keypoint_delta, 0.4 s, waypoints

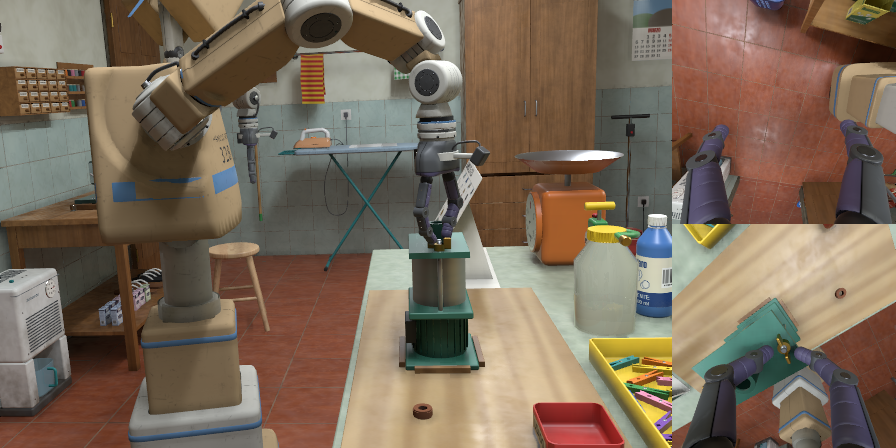R 153 227 1053, 0 100 0, -68 0 -73, 24, tips 0 -20 146, 0 20 147. L -270 239 2062, 0 100 0, 15 0 -99, 126, tips 0 75 146, 0 -74 147. Base. Camera 470, -1 19 98, 100 5 0

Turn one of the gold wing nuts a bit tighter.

R499514500494499492509499509t500506500i500495500 L500500500 B500500500
